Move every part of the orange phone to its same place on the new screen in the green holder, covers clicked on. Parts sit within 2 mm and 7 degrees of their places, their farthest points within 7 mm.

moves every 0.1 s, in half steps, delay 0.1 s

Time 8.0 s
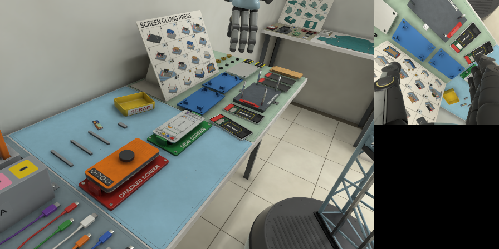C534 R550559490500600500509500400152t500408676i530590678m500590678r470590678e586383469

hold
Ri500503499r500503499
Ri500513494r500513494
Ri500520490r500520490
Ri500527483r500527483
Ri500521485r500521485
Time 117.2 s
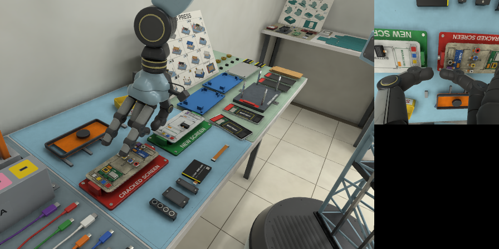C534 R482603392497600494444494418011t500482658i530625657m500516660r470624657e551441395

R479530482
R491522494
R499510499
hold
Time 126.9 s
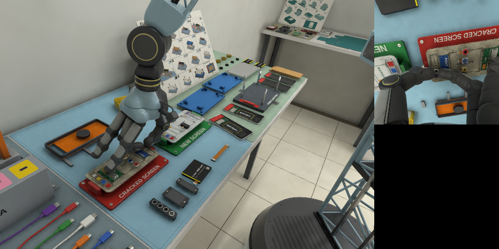C534 R481609386495600495429493429004t500485658i530617664m500512660r470618663e550445389

R500492500i500505496
R500486500
R501480501
R504474507
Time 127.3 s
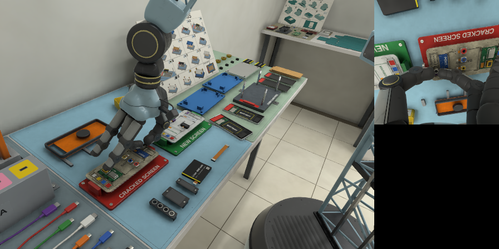C534 R481607386495600495429493429004t500485658i530621660m500512660r470618662e551443389

R510472515
R520478534
R532486550
R543492570
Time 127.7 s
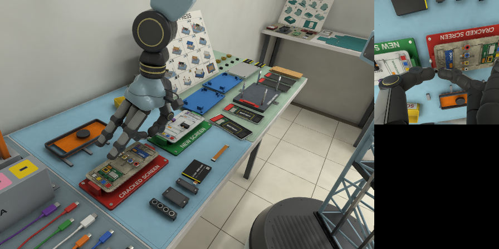C534 R485602392495600495430493429004t500485658i530622660m500512660r470619662e554438394

R555498584
R561500590
R556500588
R551504577501502499500
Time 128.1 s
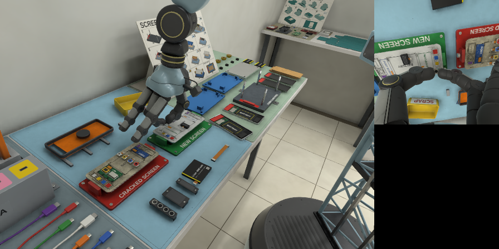C534 R497602410495600495430493429004t500485658i530622660m500512660r470619662e557432408

R540510562
R526522539
R514530522
R504528510
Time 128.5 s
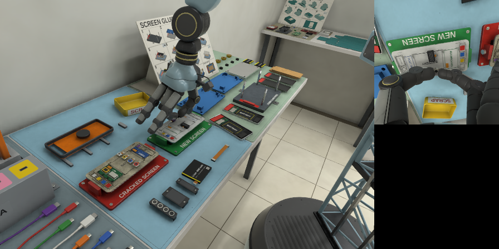C534 R503606419495600495429493430004t500485658i530622660m500512660r470619662e556433415

R501520504
R501512501
R500508500
hold
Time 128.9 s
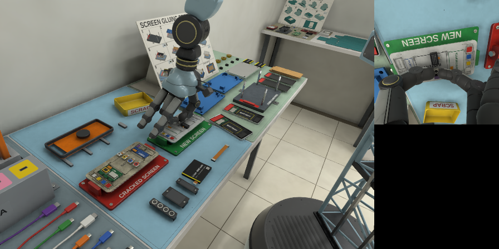C534 R503609420495600495429493430004t500485658i530622660m500512660r470619662e555436416

hold
hold
Rm500499500r500502499
Rt500501500m500499500r500501500
Rt500499500m500501500
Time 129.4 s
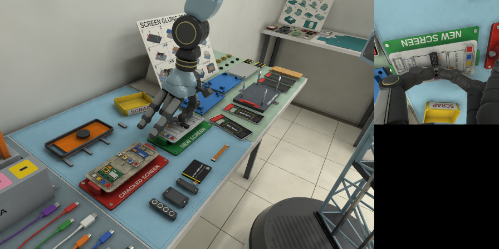C534 R503609420495600496429493430004t500485658i530622660m500512661r470619662e555436416

hold
Rt500498500m500502500r500499501
Ri500501499m500503500r500502498
Ri500502498r500504496
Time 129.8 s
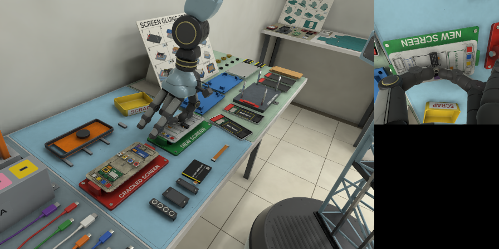C534 R503609420495600496429493430008t500483658i530622660m500514661r470619662e555436416

Rr500505495
Ri500503497r500505496
Ri500504496
Rr500505496
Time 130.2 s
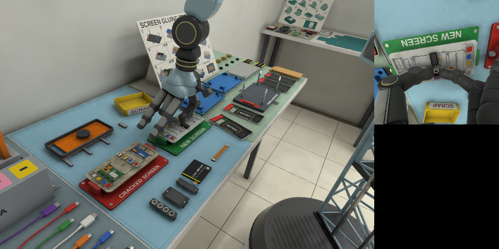C534 R503609420495600496429493430009t500483658i530621660m500516661r470621661e555436416

Ri500505496r500504496
Ri500503497
R501496499i500503497
R501486499
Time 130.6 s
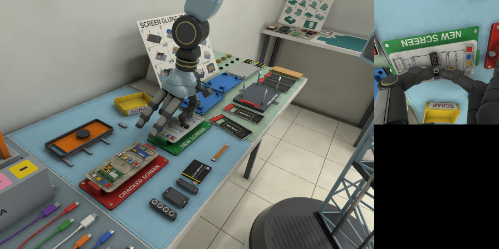C534 R503609420495600495429493430009t500483658i530624658m500516661r470624657e555436416

R499476496t500498500m500502500
R496470493500498500500e513480484
R487472482500496500500
R475478465500494500500
